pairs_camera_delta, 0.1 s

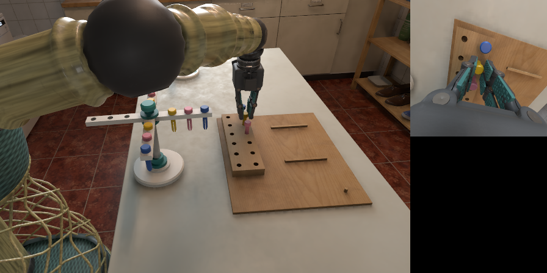R 124 -81 889, 3 79 61, 100 -6 3, 17. Base. Camera 573, -2 -79 -62

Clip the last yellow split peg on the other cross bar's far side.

position x=+0 y=-4 z=-3 grip=-17 | base forward=+0 left=+0 turn_left=+0.0
